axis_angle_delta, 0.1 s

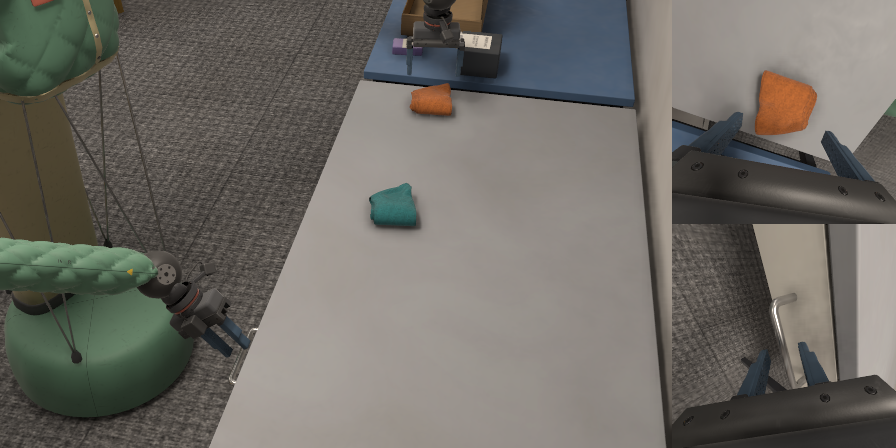R 774 -271 715, 60 22 -77, 72 26 64, 40. L 730 619 881, 0 -1 -100, -87 -49 0, 110. Base. Camera 1544 -1104 1919, -42 65 -63, 84 54 -1

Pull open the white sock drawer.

right position: 1.5 0.5 -1.9; rotation: -0.43 -0.75 -0.50 0.1
left position: 0.0 0.0 0.0
base: 0.0 0.0 0.0
